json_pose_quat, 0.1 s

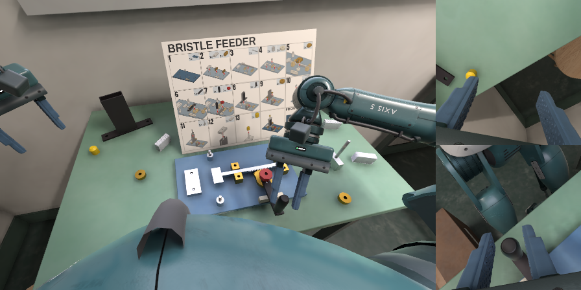R 234 -181 897, -62 34 -71, 50 87 -1, 32. L 435 281 980, 0 0 -100, -70 71 0, 67. Base. Head -12 50. Camera 105 -16 1257, 63 -13 -77, -21 -98 0
{"right": {"position": [0.234, -0.181, 0.897], "rotation": [0.371, -0.239, -0.892, -0.093], "gripper": 0.032}, "left": {"position": [0.435, 0.281, 0.980], "rotation": [0.001, 0.380, -0.925, -0.001], "gripper": 0.067}, "base": [0.000, 0.000, 0.000], "head": [-0.210, 0.871]}

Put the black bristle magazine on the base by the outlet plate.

{"right": {"position": [0.240, -0.184, 0.920], "rotation": [0.357, -0.260, -0.892, -0.100]}, "left": {"position": [0.479, 0.257, 0.977], "rotation": [-0.001, 0.328, -0.945, 0.000], "gripper": 0.081}}
